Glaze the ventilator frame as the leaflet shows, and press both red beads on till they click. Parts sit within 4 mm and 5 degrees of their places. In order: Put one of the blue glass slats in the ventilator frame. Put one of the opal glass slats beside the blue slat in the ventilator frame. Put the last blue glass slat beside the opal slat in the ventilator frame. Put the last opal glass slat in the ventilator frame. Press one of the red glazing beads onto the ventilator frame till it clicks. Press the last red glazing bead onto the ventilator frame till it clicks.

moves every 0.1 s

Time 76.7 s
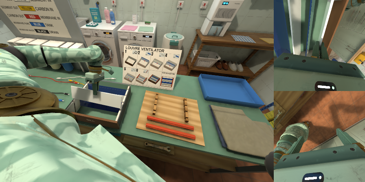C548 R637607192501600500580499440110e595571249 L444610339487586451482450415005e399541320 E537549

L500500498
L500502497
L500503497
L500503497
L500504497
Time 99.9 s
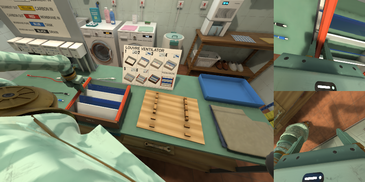C548 R637607192501600500580499440110e595571249 L411622356501600503598500480022e385530298 E537549

L494501501
L494501501
L495501501
L495502500499500500500
L495502499
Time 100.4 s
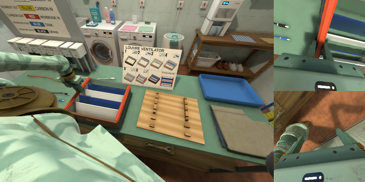C548 R637607192501600500580499440110e595571249 L408623356501600503598500480022e385530298 E537549

L496502499
L498503498e498503497
L498504498
L498504499
L498504500
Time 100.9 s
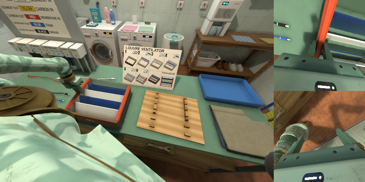C548 R637608192501600500580499440110e595571249 L407626356501600502598500480022e385532298 E537549

L499504500499500500500
L499503500499500500500
L500502500
L501503500499500500500
L501504499
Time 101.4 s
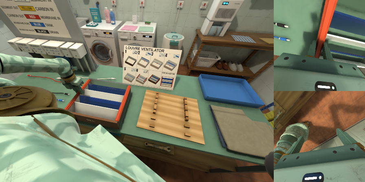C548 R637608192501600500580499440110e595571249 L406628356500600500598500480022e385532300 E537549

L501503499499500500500
L501503499
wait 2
L501502499
L500501500500500500515
L500501500500500500512
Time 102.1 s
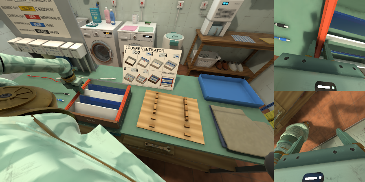C548 R637608192501600500580499440110e595571249 L406628356500600501598500480037e385533300 E537549

hold
hold
L500497499
L500486500
L501473501500500500504
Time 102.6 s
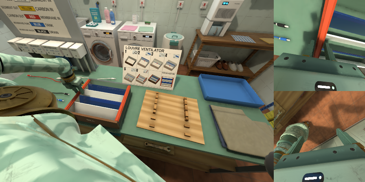C548 R637607192501600500580499440110e595571249 L406626356500600501598500480034e385532299 E537549

L503463502
L505457505500500500507
L507455508
L509456510500500500505e500497499
L509463509e501500502
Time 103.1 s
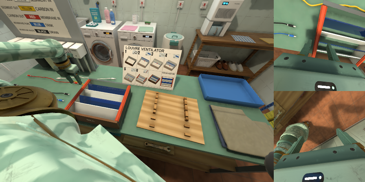C548 R637608192501600500580499440110e595571249 L409604360500600501598500480050e384528295 E537549

L507471508
L504484504
hold
hold
hold
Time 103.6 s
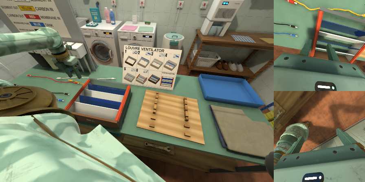C548 R637607192501600500580499440110e595571249 L411596362500600501598500480050e384527296 E537549

hold
L500499500
hold
hold
hold
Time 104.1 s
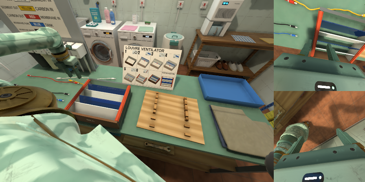C548 R637607192501600500580499440110e595571249 L411596362500600501598500480050e384527296 E537549

done
